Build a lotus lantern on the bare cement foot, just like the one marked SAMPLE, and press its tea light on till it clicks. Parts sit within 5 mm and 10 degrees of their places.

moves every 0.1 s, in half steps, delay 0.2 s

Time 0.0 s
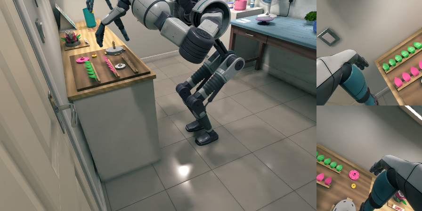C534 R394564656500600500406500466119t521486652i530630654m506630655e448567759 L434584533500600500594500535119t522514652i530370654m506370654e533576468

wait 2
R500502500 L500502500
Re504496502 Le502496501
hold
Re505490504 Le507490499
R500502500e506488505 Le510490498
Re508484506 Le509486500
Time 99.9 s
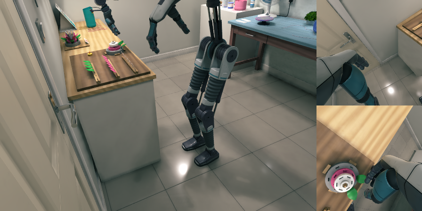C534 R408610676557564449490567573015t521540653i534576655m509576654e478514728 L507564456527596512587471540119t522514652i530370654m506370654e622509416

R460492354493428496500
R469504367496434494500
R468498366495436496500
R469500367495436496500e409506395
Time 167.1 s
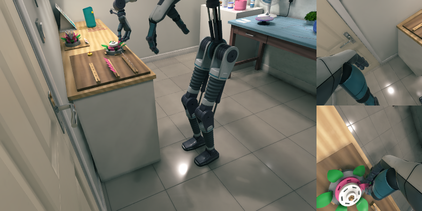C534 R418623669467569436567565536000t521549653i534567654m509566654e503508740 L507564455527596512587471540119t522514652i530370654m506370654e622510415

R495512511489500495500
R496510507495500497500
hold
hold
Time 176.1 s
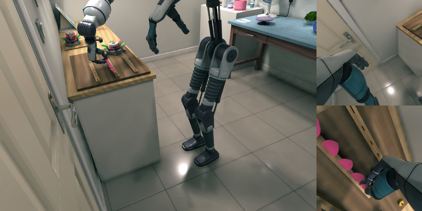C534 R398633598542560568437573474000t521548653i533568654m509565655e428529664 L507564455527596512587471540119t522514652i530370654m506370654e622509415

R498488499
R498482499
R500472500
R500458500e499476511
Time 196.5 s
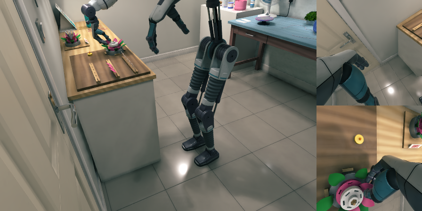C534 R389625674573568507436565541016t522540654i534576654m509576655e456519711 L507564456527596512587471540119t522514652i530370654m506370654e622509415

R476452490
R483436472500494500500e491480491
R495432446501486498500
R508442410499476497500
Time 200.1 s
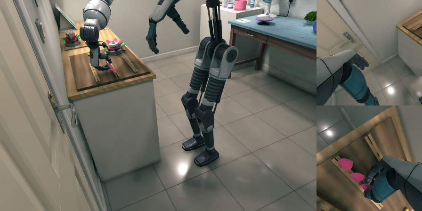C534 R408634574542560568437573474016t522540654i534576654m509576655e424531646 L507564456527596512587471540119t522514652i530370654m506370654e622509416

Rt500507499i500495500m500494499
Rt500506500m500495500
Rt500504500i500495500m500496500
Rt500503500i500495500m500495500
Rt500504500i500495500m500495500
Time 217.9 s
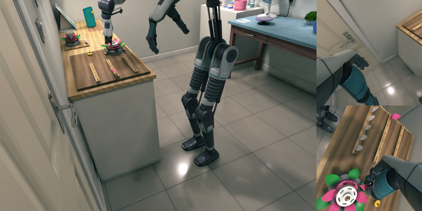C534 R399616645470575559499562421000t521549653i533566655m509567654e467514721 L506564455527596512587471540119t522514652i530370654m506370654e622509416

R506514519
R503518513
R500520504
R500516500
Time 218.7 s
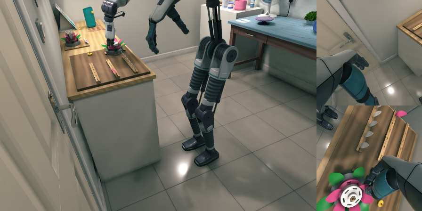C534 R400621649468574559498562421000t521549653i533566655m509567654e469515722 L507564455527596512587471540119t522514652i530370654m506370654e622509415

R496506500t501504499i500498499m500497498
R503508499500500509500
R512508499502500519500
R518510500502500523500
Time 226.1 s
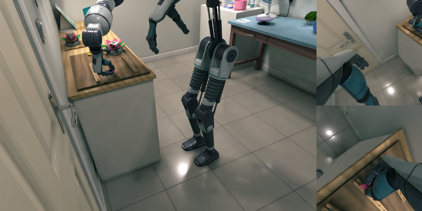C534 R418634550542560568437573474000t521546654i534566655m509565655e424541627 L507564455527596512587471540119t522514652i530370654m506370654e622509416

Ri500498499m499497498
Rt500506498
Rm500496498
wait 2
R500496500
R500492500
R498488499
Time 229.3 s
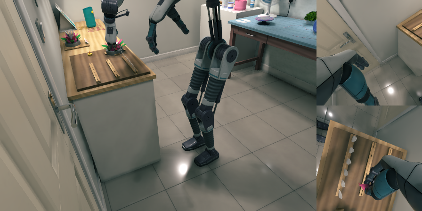C534 R419607597471567568495570429000t521548653i534567654m509565655e439517689 L506564455527596512587471540119t522514652i530370654m506370654e622509416

R505500612500434491500
R504500614502434492500
R504500615502436492500
R502500614504436493500
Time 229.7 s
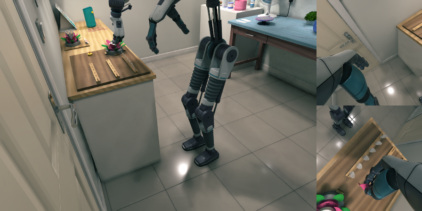C534 R419607619447570547532568435000t521548653i534567654m509565655e461515716 L507564455527596512587471540119t522514652i530370654m506370654e622509416

R501504612504436493500
R501520598504442493500
R499536584504452495500
R498542555504468497500
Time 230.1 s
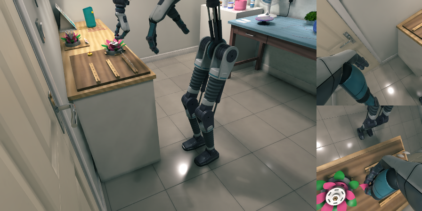C534 R419607642435573520561567457000t521548653i534567654m509565654e486512733 L507564456527596512587471540119t522514652i530370654m506370654e622509416

R498538528504482497500
R497522510
hold
hold
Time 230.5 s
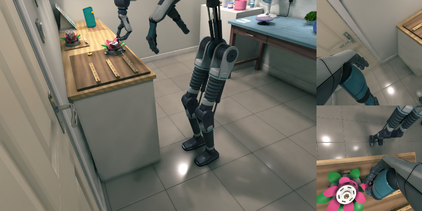C534 R419615651433574508570566472000t521548653i534567654m509565654e491512735 L507564456527596512587471540119t522514652i530370654m506370654e622509416

hold
R491504505498500499500
R482508509496500498500
R480512513t499506499i500499500
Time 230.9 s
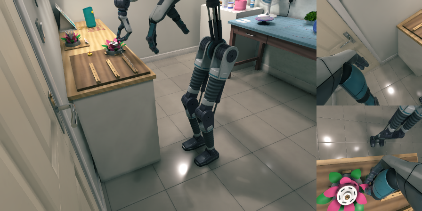C534 R419616652434574508570566472000t521548653i534567654m509565654e491512735 L507564456527596512587471540119t522514652i530370654m506370654e622509416

R485514513
R491516509
R498518504
R500516500
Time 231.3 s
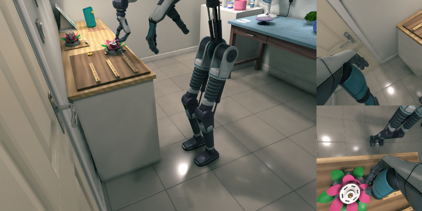C534 R415618654434575507571565471000t521548654i534568655m509565655e490512735 L506564456527596512587471540119t522514652i530370654m506370654e622509415

R501512498
R499508497
R497506496
R496506498
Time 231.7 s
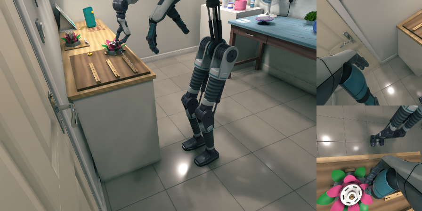C534 R415621654434575507571565471000t521548654i534568655m509565655e489513734 L507564455527596512587471540119t522514652i530370654m506370654e622509415

R498506499
R503506504493500505500
R507506508486500511500e544500519 Le502500501
R509508513482500514500
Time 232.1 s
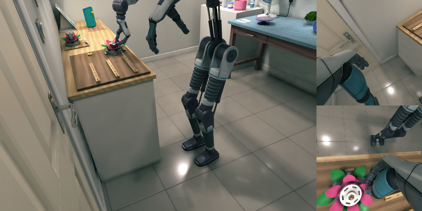C534 R414623653434575507570565471000t521548654i534568655m509565655e489513734 L507564455527596512587471540119t522514652i530370654m506370654e622509416

R508510511480500513500
R508512511486498511500
R505510507490498506500
hold
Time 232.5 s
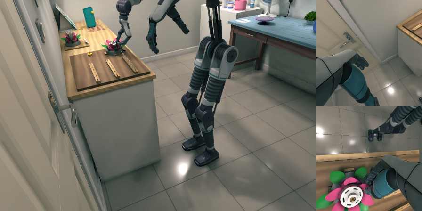C534 R416624655428569498565567463000t521548654i534568655m509565655e498512738 L507564456527596512587471540119t522514652i530370654m506370654e622509416

R502504501
hold
hold
Rt500504498m500497499
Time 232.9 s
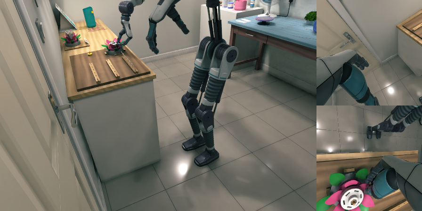C534 R416625656426568496564567461000t521548654i534568655m509565655e499512738 L506564455527596512587471540119t522514652i530370654m506370654e622509415

Rt500501500i500499500m500499500
Rt500499500i500501500m500501500
hold
Rt500499500i500501500m500501500
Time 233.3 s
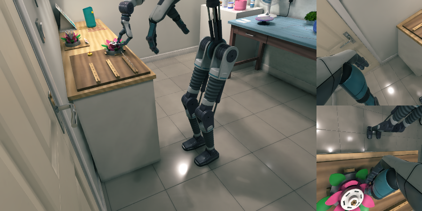C534 R416625656426568496564567461000t521547654i534568655m509565655e499512738 L507564456527596512587471540119t522514652i530370654m506370654e622509416

Ri500502500m500501500
Rt500497500i500503500m500503500
Rt500494500i500506500m500508500
Rt500494500i500507500m500509500
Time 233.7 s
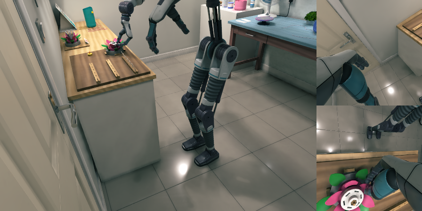C534 R416625656426568496564567461002t521546654i534570655m509567655e499512738 L507564456527596512587471540119t522514652i530370654m506370654e622509415

Ri500504500
hold
hold
hold
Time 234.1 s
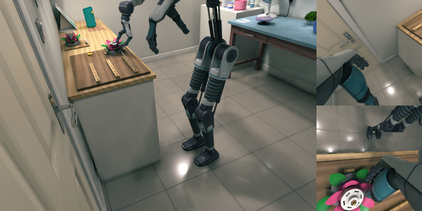C534 R416625656426568496564567461015t521540654i534575654m509576655e499512738 L507564455527596512587471540119t522514652i530370654m506370654e622509415

Ri500502500
Rm500500499
hold
Ri500502501
hold
Ri500502501
R500500500
R504496500
R511488501
R521470502
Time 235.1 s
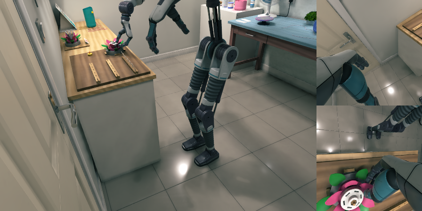C534 R417625656427568496564567462016t521540654i533577655m509576654e500512739 L507564455527596512587471540119t522514652i530370654m506370654e622509415

R526450502499502502500i500499499
R523424498499506502500
R516410490498514499500
R507414477497530496500e517504506
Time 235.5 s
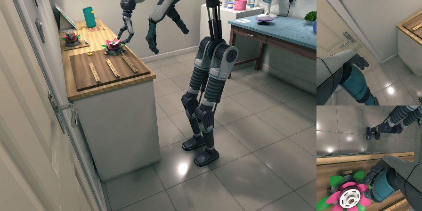C534 R421615656426567497563567460016t521540654i533576654m509576654e508511741 L507564456527596512587471540119t522514652i530370654m506370654e622509415

R500432464493546496500t500500499e490510497
R496458454491558496500e459510489
R498482450491566496500e437506483
R494490448489568499500e427506476
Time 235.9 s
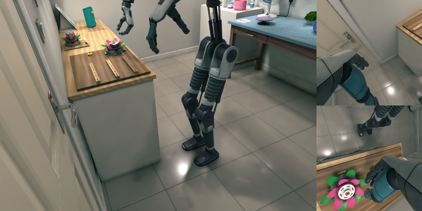C534 R423601651430569515550563441016t521540653i533576654m509576654e507512741 L507564456527596512587471540119t522514652i530370654m506370654e622509415

R499498448489568499500
R498498450488568501500
R498500450488568501500
R497500452489568504500
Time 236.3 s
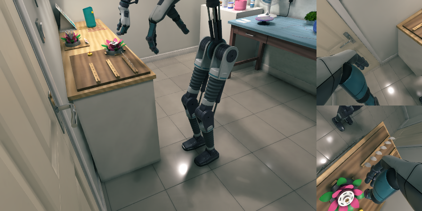C534 R423600641445572542515558420016t521540653i533576654m509576654e491512735 L507564456527596512587471540119t522514652i530370654m506370654e622509415

R497500452488568505500
R497500452490566506500
R496500454490566506500
R496498454492568507500e419498442
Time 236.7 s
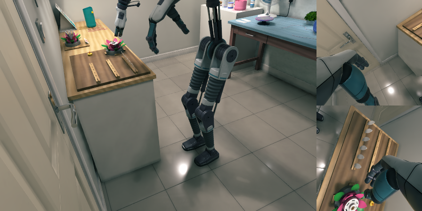C534 R423600632467574559473552419016t521540653i533576654m509576654e474513726 L506564456527596512587471540119t522514652i530370654m506370654e622509415

R495500455492568507500e422498437
R493502454495568511500e423500435
R496512458496566509500e429508432
R496536462498556508500e435516433
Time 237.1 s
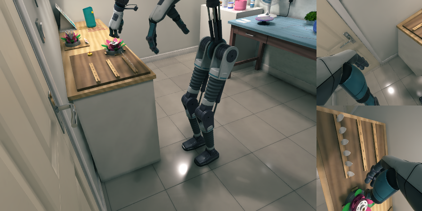C534 R423600623494576564435546440016t521540653i533576654m509576654e458513713 L507564456527596512587471540119t522514652i530370654m506370654e622509415

R498566472499544506500e449528441
R499596484500526504500e463538453
R499608493498512504500e475540465
R501592498
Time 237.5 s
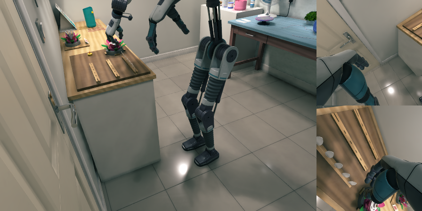C534 R423612617512577563417542464016t521540653i533576654m509576654e447518701 L507564455527596512587471540119t522514652i530370654m506370654e622509416

R500562500
R500528500
R502512501
hold
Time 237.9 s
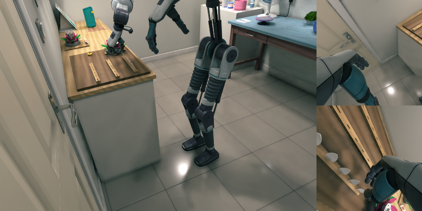C534 R423626617512577562416541465016t521540653i533576654m509576654e444524697 L506564456527596512587471540119t522514652i530370654m506370654e622509416

hold
R499504506
R501508512
R503516517
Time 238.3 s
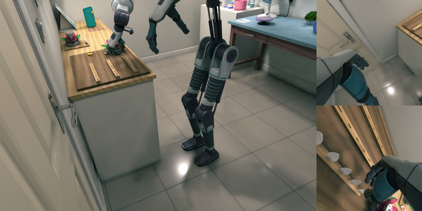C534 R423627617511578562416541465016t521540653i533576654m509576654e445524697 L507564455527596512587471540119t522514652i530370654m506370654e622509416

R504520520
R503524521
R502524519
R502520514
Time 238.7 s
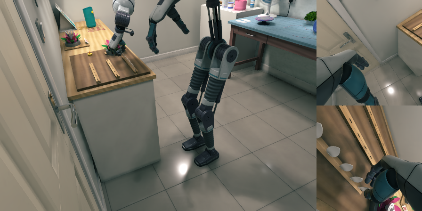C534 R424631621511577562416541465016t521540653i533576654m509576654e447525700 L507564456527596512587471540119t522514652i530370654m506370654e622509415

R502512510
R501504503500500500500
hold
R500500500m500499500
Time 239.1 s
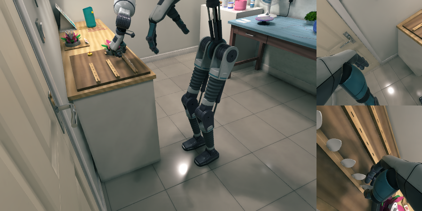C534 R424634623512577562416541465016t521540653i533576654m509576654e448526701 L507564456527596512587471540119t522514652i530370654m506370654e622509415

Rt500504500i500496500m500496500
hold
Ri500496500m500496500
Rt500503500i500496500m500496500
Rt500503500i500496500m500496500
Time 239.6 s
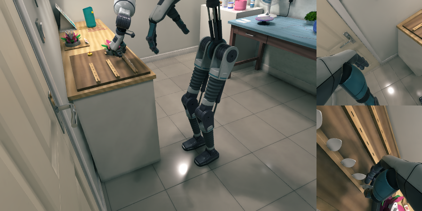C534 R424634623512577562416541465009t521543653i533573654m509573654e448526701 L507564456527596512587471540119t522514652i530370654m506370654e622509415

Rt500503500i500496500m500495500
Rt500503500i500496500m500495500
Rt500504500i500496500
Rt500501500i500500499m500500499
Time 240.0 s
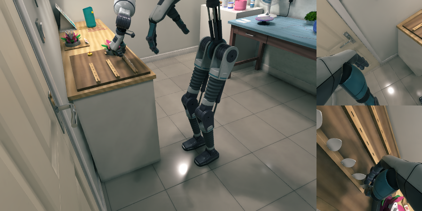C534 R424634623512577562416541465002t521546653i534568654m509567654e448526701 L507564455527596512587471540119t522514652i530370654m506370654e622509415

Rt501504498i499499499m500500499
hold
Rt500506499i500497500m499497500
Rt500505499
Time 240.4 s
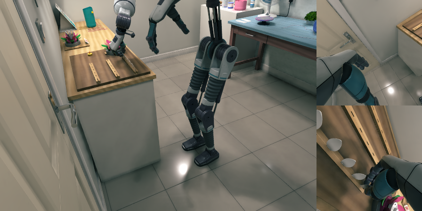C534 R424634623512577562416541465000t522547653i533567654m509566654e448526701 L507564456527596512587471540119t522514652i530370654m506370654e622509415

Rm500498499
Rm500498499
Ri499498499
R500500500
R500496500
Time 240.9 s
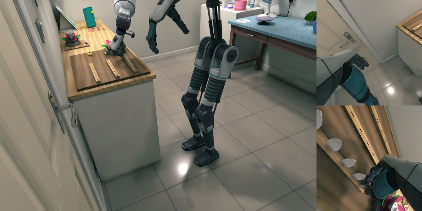C534 R424634623512577562416541465000t521547653i534566654m509565654e448526701 L507564455527596512587471540119t522514652i530370654m506370654e622509415

R500492500
R500488500
R500482500
R498472499
R498458499e504478506
